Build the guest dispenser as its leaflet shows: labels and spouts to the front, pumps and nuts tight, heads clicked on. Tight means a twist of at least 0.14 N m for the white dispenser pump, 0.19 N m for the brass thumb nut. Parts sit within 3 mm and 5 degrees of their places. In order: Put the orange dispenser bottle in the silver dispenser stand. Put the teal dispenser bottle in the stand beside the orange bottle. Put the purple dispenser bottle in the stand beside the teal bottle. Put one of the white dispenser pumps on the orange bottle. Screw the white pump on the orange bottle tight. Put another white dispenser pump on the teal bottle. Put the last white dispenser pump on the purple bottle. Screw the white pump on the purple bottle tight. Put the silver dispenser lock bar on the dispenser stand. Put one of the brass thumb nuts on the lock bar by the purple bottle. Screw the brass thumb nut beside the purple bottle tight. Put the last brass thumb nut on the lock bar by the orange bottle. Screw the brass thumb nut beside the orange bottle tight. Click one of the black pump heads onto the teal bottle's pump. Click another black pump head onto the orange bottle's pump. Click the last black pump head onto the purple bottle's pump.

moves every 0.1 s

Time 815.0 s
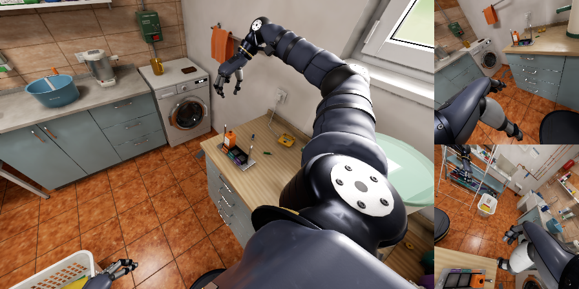C547 R511581400500600499405499470037t515521624i524573625m506573625r490541566l479539560e576546348 L434654257533594507493510401096t515512623i521394624m504394625r487393622l472396602e458626166 E456547

B500500472
R504499498 B500500461
R505499498 B500500452
R503500500 B500500445
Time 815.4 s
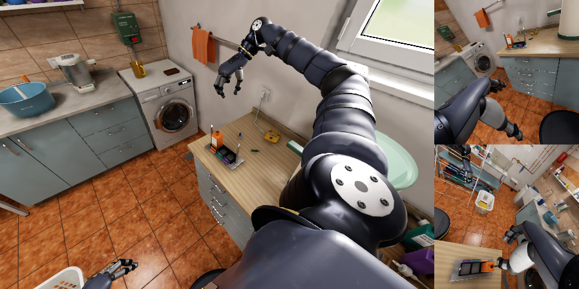C547 R511581400500600499405500470037t515521624i524573625m506573625r490541566l479539560e579546347 L434654257533594507493510401096t515512623i521394624m504394625r487393622l472396602e457626168 E456547

R500500501 B500500438
L499500501 B500500432
B500500427
R502499499 B500500423
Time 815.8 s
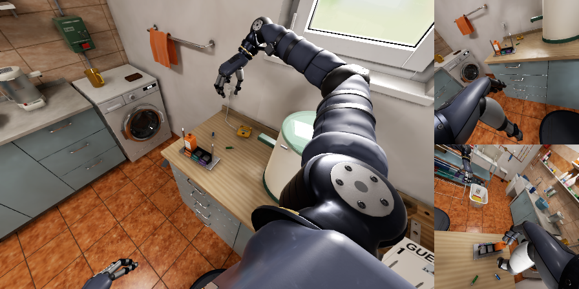C547 R512581400500600499405500470037t515521624i524573625m506573625r490541566l479539560e577546347 L435654257533594507493510401096t515512623i521394624m504394625r487393622l472396602e459626166 E456547

B500500421
R501500499 L501500500 B500500421
R500500499500501500500 B500500422
B500500424
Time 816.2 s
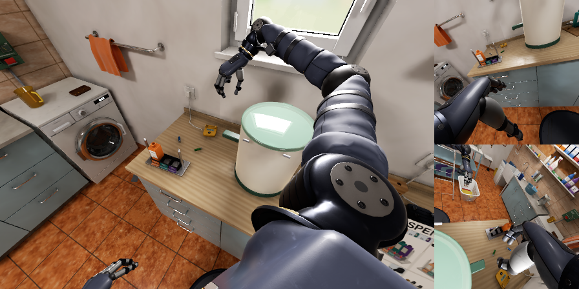C547 R512581400500600499404499471037t515521624i524573625m506573625r490541566l479539560e577546347 L434654257533594507493510401096t515512623i521394624m504394625r487393622l472396602e458626166 E456547

B500500427
B500500432
R499500500 B500500439
B500500446
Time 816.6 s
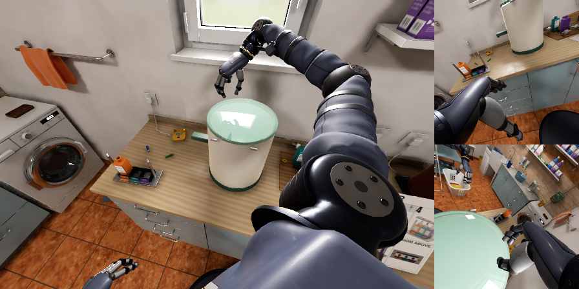C547 R512581400499600499404499471037t515521624i524573625m506573625r490541566l479539560e577546347 L434654257533594507493510401096t515512623i521394624m504394625r487393622l472396602e458626166 E456547

B500500454
B500500463
R498499499 L499500499 B500500473
B500500483
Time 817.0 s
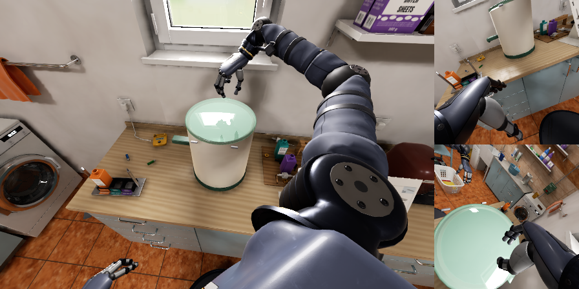C547 R512581400499600499404499471037t515521624i524573625m506573625r490541566l479539560e578546347 L434654257533594507493510401096t515512623i521394624m504394625r487393622l472396602e457626167 E456547

R498500500500499500500 L499500499
R498500500 B500500499
B500500499
B500500496
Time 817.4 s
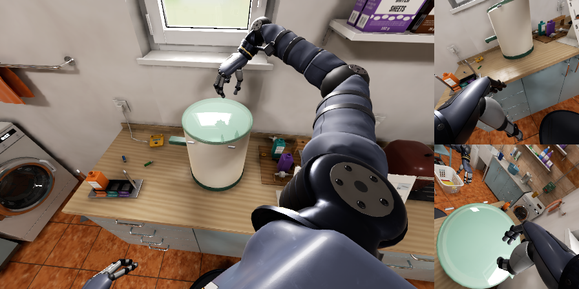C547 R511581400499600499405499470037t515521624i524573625m506573625r490541566l479539560e577546348 L434654257533594507493510401096t515512623i521394624m504394625r487393622l472396602e458626166 E456547

B500500494
B500500492
B500500491
B500500490
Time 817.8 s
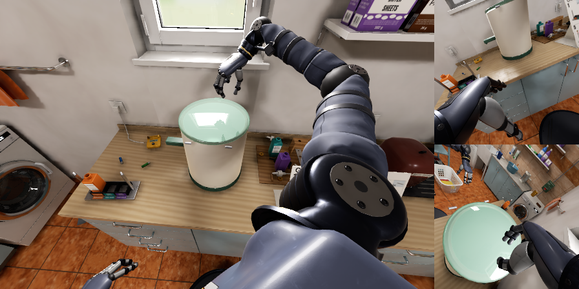C547 R511581400499600499405499470037t515521624i524573625m506573625r490541566l479539560e576546348 L434654257533594507493510401096t515512623i521394624m504394625r487393622l472396602e458626166 E456547

B500500488
B500500487
B500500486
B500500485
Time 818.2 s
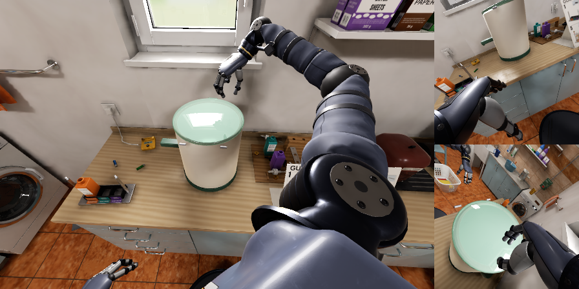C547 R511581400499600499405499470037t515521624i524573625m506573625r490541566l479539560e576546348 L434654257533594507493510401096t515512623i521394624m504394625r487393622l472396602e458626166 E456547

B500500484
B500500484
B500500483
B500500483
